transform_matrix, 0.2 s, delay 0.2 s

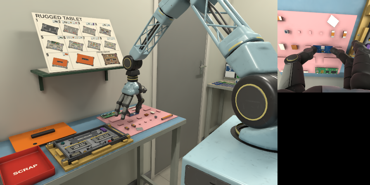R 715 -159 82, 0 0 -100, 9 100 0, 44, tips 0 -35 176, 30 96 176, 0 32 178, -30 94 176. Base. Camera -9 570 461, 66 -71 -25, -73 -68 0
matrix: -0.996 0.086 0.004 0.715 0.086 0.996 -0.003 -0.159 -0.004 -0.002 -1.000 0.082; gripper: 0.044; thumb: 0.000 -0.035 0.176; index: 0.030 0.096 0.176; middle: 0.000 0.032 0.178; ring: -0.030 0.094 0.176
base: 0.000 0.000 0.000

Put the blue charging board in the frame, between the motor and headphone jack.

matrix: -0.996 0.085 0.000 0.693 0.085 0.996 0.002 -0.062 0.000 0.002 -1.000 0.082; gripper: 0.029; thumb: 0.000 -0.027 0.174; middle: 0.000 0.020 0.175
